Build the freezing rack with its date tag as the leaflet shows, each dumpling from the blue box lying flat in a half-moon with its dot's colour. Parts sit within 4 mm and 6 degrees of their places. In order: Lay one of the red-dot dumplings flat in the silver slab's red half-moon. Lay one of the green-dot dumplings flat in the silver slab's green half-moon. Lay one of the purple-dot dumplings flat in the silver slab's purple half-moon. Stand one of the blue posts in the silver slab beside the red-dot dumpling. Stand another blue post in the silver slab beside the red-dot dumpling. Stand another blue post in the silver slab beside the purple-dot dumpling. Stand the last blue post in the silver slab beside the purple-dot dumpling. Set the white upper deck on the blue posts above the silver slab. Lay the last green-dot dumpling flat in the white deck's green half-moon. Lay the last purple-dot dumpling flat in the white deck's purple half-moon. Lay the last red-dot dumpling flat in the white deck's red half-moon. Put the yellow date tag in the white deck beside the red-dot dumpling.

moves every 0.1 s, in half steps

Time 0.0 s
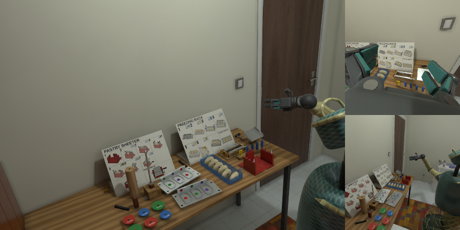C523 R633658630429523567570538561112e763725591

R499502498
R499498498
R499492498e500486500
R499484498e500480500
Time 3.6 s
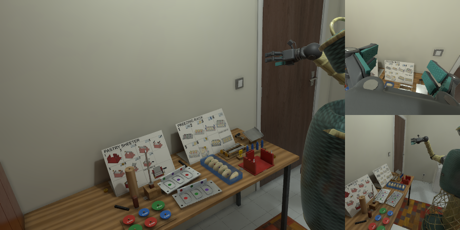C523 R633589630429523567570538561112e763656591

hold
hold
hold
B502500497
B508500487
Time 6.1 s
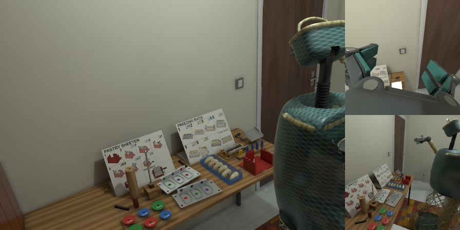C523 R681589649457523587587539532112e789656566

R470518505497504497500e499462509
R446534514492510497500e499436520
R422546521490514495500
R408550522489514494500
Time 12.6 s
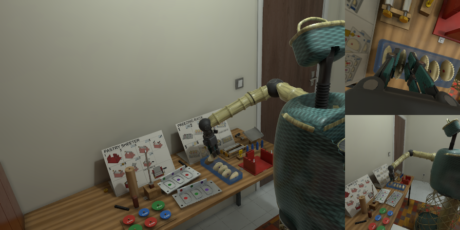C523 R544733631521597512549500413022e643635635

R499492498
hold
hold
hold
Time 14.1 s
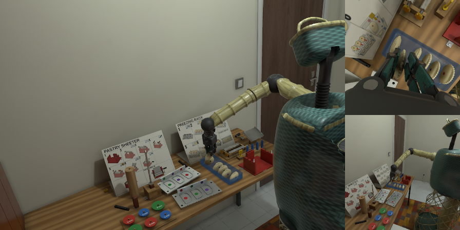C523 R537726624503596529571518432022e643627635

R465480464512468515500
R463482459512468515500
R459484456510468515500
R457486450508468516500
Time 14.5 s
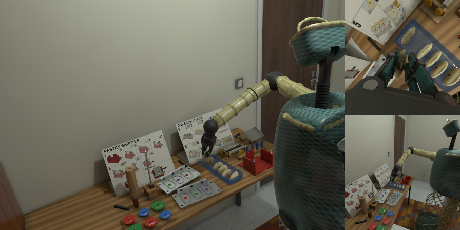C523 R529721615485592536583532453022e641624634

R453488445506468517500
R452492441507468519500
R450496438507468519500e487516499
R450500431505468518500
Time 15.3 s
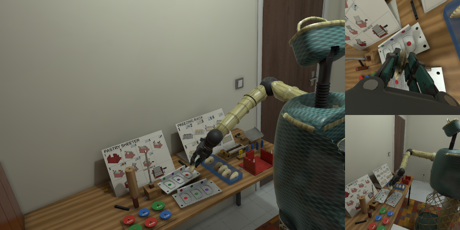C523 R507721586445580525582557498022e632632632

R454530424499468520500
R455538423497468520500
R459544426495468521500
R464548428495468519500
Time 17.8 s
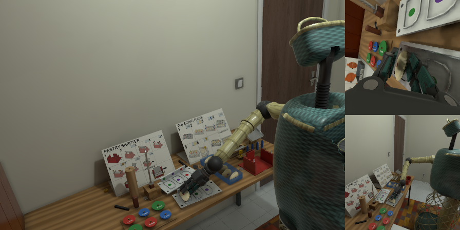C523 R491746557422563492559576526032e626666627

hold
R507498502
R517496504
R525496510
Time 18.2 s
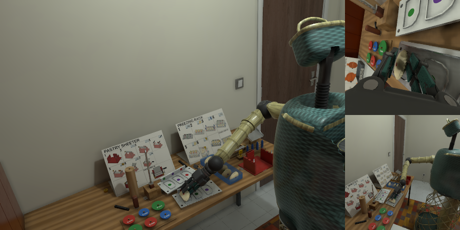C523 R492746557423563492559576526032e627666628

R528496513
R526496512
R521496509
R511498506
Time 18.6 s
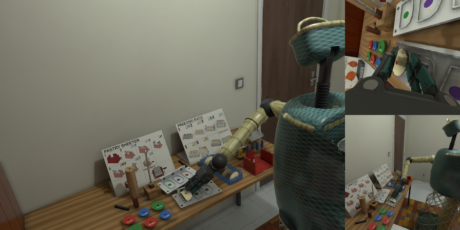C523 R498744560422563492559576526032e633665630

R497502499
R489504494
R487504494
R490502495
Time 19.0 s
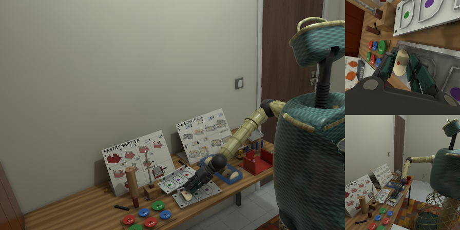C523 R497744559423563492559576526032e632665629

hold
hold
hold
R506478504
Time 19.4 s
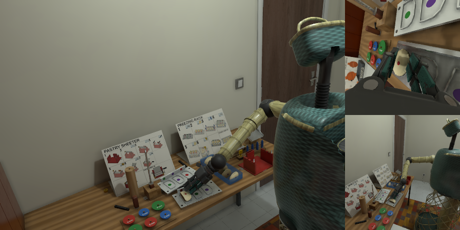C523 R496744559423563492559576526032e631665629

R513454506e509452512
R517446506503492497500e501410515
R517450506505480492500
R517464506506472487500
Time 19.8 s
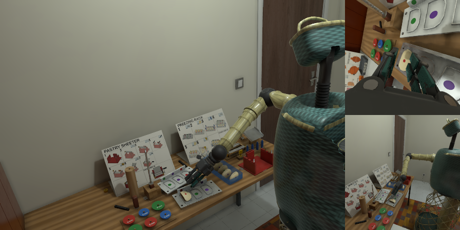C523 R500732561426566486559574534032e632648632

R524480508509468486500e470348490
R528486513509468486500e463344476
R531488514509468486500
R534486515509468486500
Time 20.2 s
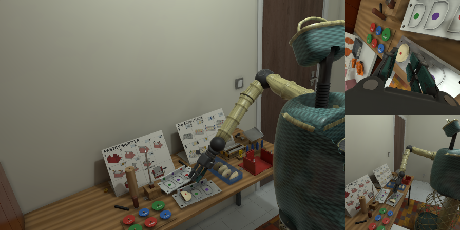C523 R506729563435573476556566551032e624617627

R539486517510468488500
R545484523512468487500
R554484529514466486500
R560484535515464488500
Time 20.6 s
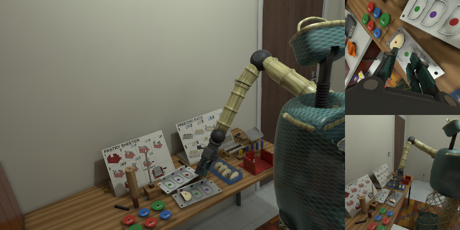C523 R517725568450581468544555571032e613584610

R564488538515464490500
R568492543517464489500
R567496545518464491500
R560500545518464491500
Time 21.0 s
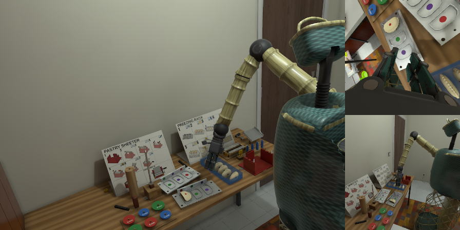C523 R531723577464587467526543586032e608568596

R554506546517464494500e490472468
R548510546518464495500e494482479
R544514547518466495500e491488482
R536516544518466497500e490492485
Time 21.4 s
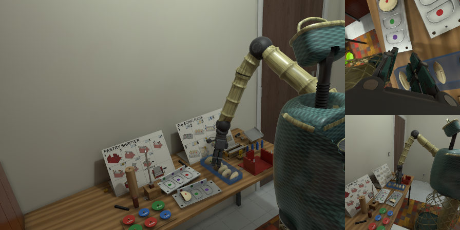C523 R542725588474592471503531595032e607564592

R531518542519464499500e490498491
R526520539519464499500
R521522539518466502500
R516524537517466504500
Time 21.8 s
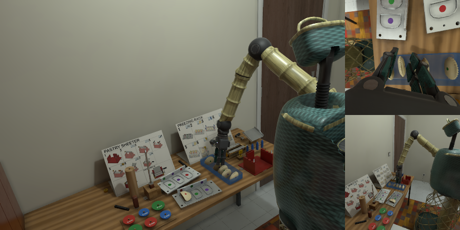C523 R546729595479595477480519596032e605565592

R512524536517466504500
R510524532517466504500
R508524531517466506500
R507522529515470505500
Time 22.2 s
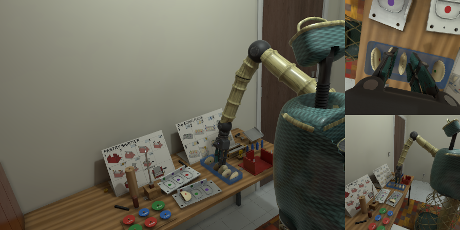C523 R549734603480597483454506589032e606569596

R507518523512478504500
R503512514508486503500
hold
hold
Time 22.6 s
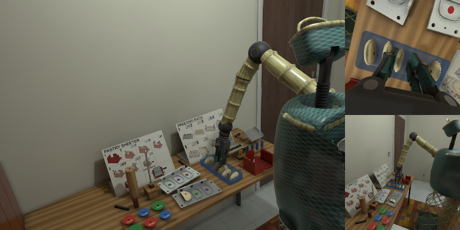C523 R549736606480597486444500583032e607571598

hold
R501522497
R502540495
R500544496
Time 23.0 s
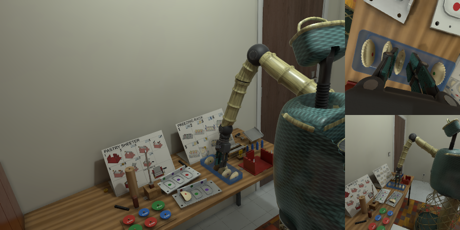C523 R550741606480597486444500583032e605574599

R499538498
R501530497
R501524497
R500514500
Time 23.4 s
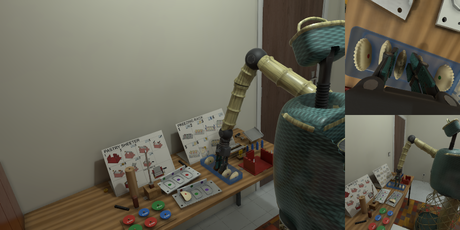C523 R550747606480597487444500583032e603580602

hold
hold
R499500498500500500488
hold
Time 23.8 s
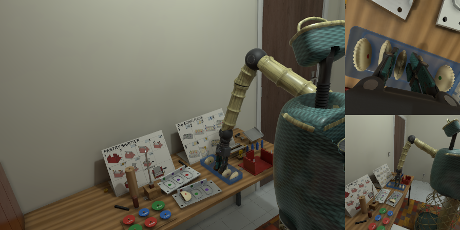C523 R550747606480597487444500583027e603580602

R500502500
hold
hold
hold
R500502500
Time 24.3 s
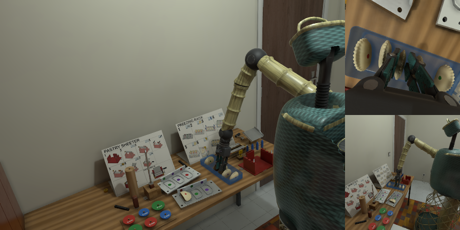C523 R550747606480597487444500583022e603580602

R500490500
R500474500
R499458498
R499448498
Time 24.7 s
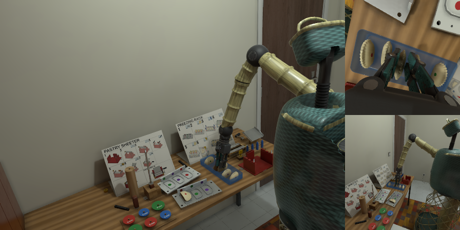C523 R550740605480597487444500583022e605575600

R500446500
R501452502
R500472500
hold
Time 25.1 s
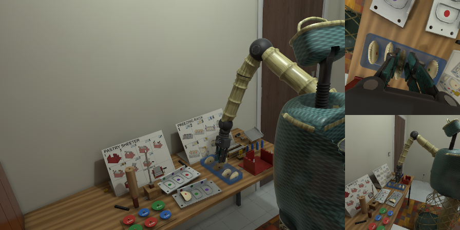C523 R550732606480597487444500583022e607567595

hold
hold
R497498497497508497500e502496499
R492492495492518497500
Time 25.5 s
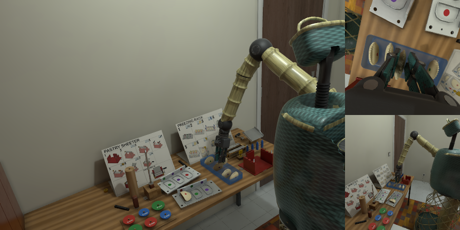C523 R549731605480597486448502585022e607567595

R486490492488524496500
R482488492485528495500
R480486493485532495500
R482484492485532495500
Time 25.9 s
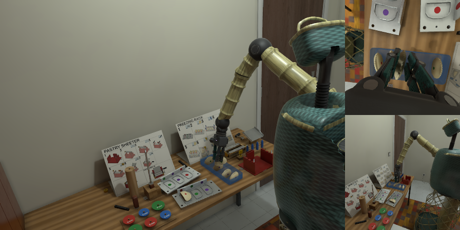C523 R546728604480596480466512593022e606566594

R483486489485532495500
R480488488485532495500
R477488485484532498500
R476488483483532500500
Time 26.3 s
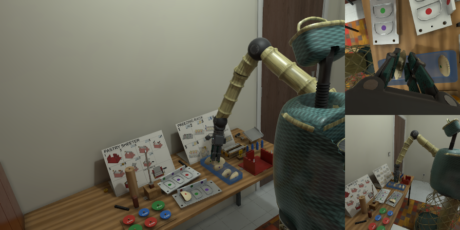C523 R541725601477594473493526596022e605565592

R478490483483532500500
R478492481483532500500
R474492476484532502500
R473494474484532504500
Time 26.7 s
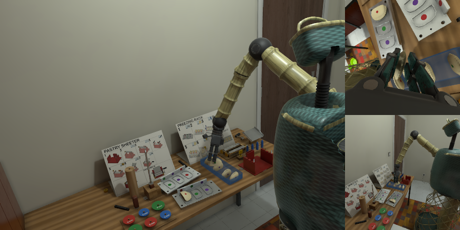C523 R535722596470590468516538591022e606566594

R472496472484532504500
R471498470485532506500
R468500467485532506500
R467502463486532508500
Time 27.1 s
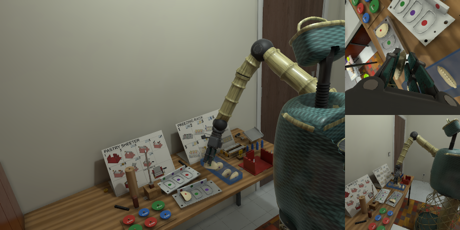C523 R528722589459585467536548580022e610568599

R465508458486532508500
R465512458485532510500
R464516456485532510500
R465520453487532511500
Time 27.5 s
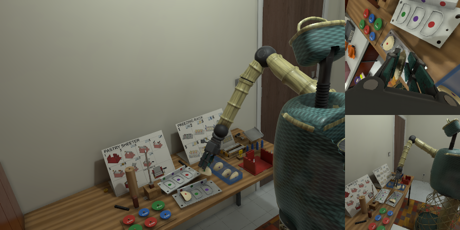C523 R520724579446578470550559563022e619580612

R466524455489530511500e586644602
R470524460489530511500e579660588
R472524466490528512500e572662571
R473524470492526514500e561666552
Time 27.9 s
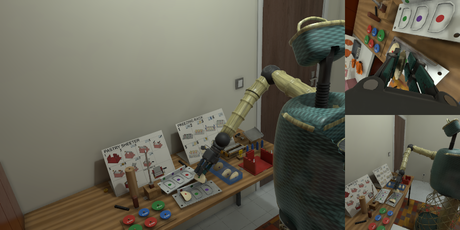C523 R514729571435572477558567546022e634612630

R475528469494526513500
R476528471492526514500
R475528475492526514500
R479526480494522513500
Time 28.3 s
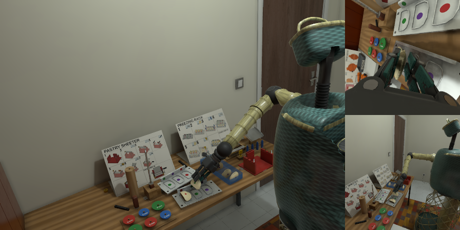C523 R509735566426566487560574531022e642646635

R485522482497518510500
R492512490498512507500
R496506495
R499502498
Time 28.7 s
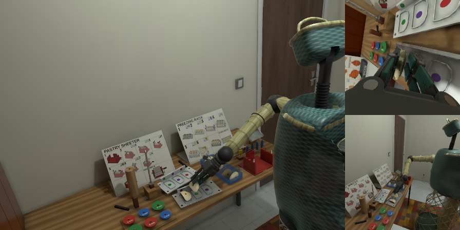C523 R507736564423563492559576526022e644661634

hold
hold
R500514500
R500530500
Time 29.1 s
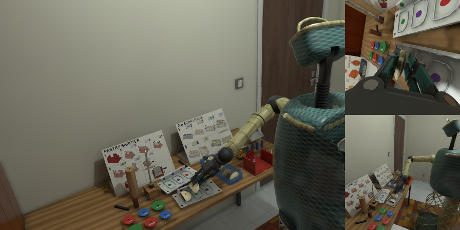C523 R507737564422562492559577526022e645662634

R499536498
R499534498
R501528497
R502522499
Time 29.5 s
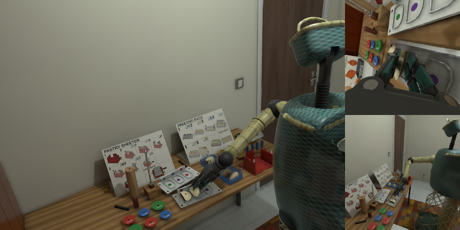C523 R507745564422562492559577526022e645668632

R500512500
hold
R497506499
hold
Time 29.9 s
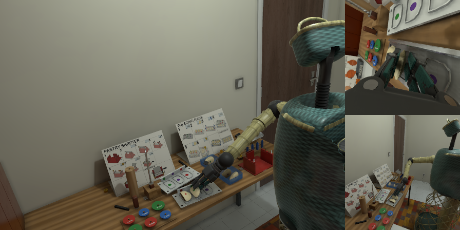C523 R507745564422562492559577526022e645669632

R497506499500500500510
hold
hold
hold
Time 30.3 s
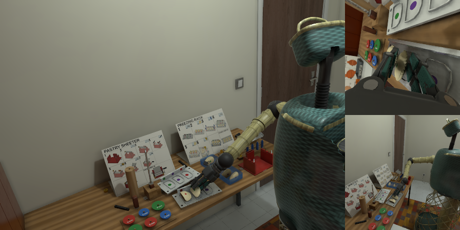C523 R507746564422562492559577526032e645670632

hold
R508498503
R518496508
R526496512
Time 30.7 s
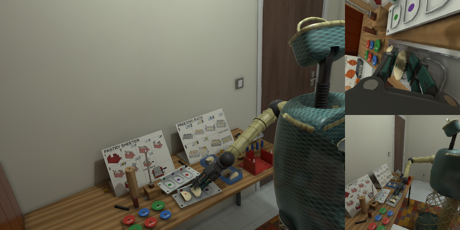C523 R510745565422562492559577526032e647669633

R528496511
R525496510
R520496507
hold
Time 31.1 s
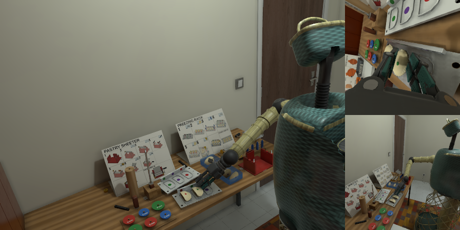C523 R514744567422562492559577526032e653668634

R495502498e489490500
R485504495
R485504495
R492502497
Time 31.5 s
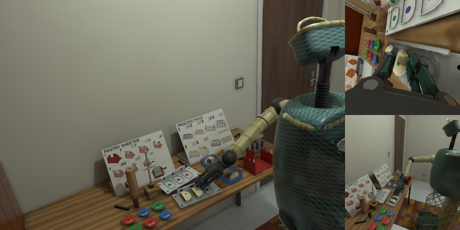C523 R512744566422562492559577526032e651667634

hold
R499502498
hold
hold
hold
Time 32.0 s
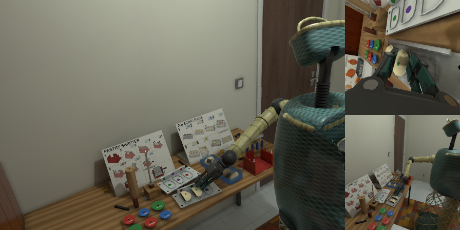C523 R512744566422562492559577526032e650667634

R505478502
R511454506
R516440515503492497500
R519442523505482492500
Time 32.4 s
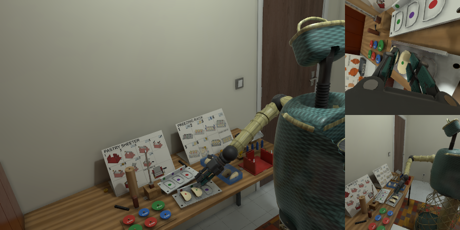C523 R515736568423563491559576528032e652658636

R517458528506476489500e486354509
R517474528506474487500e476352499
R520482531506474487500e465342486
R523484532508474488500e451332472
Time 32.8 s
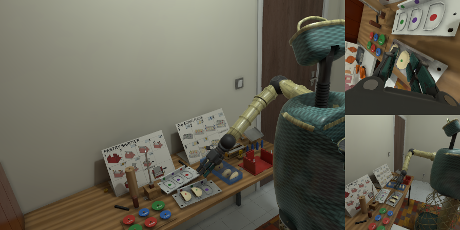C523 R519728574431569480558570542032e648627636

R522486530508474488500
R519484533508474488500
R522490534510474488500
R524488536513472489500
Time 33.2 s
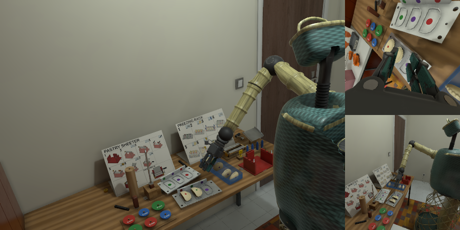C523 R524725580441576472553562558032e634594624

R526490539515468488500
R528492541515466488500
R528494541515466488500
R528498539517464487500
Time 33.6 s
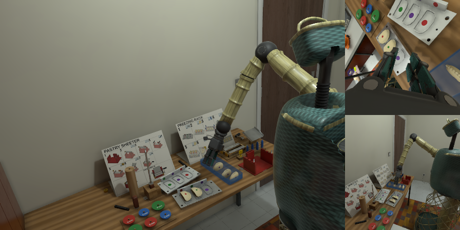C523 R530723588454583468540552575032e617572605

R526502539518464491500
R524504536519466493500
R524508536517466494500
R522510534517466494500
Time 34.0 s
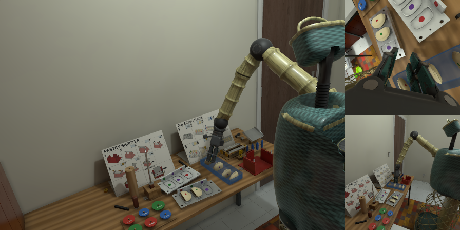C523 R535723596467589468521540589032e608567595

R519512533518466495500e477496479
R518514531518466497500e484498487
R518516530519464499500e485502489
R516518530519466499500e488504492
